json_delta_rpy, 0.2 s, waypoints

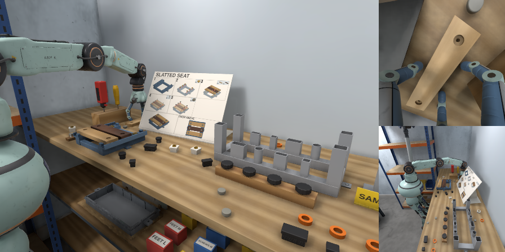R 661 236 20, -1 0 -100, -9 100 0, 84, tips 0 -50 146, 43 25 146, -43 25 146. Base. Camera -114 -726 354, 74 60 -30, 62 -78 -2

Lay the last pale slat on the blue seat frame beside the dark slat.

{"arm": {"position": {"x": 0.0, "y": 0.0, "z": -4.0}, "rotation": {"roll": -0.1, "pitch": 0.1, "yaw": 0.6}, "grip": 0.41, "thumb": {"thumb_x": 0.0, "thumb_y": 12.5, "thumb_z": 0.0}, "index": {"index_x": -12.2, "index_y": -7.3, "index_z": 0.1}, "middle": {"middle_x": 12.2, "middle_y": -7.3, "middle_z": 0.0}}, "base": {"forward": -0.1, "left": 0.2, "turn_left": 0.0}}
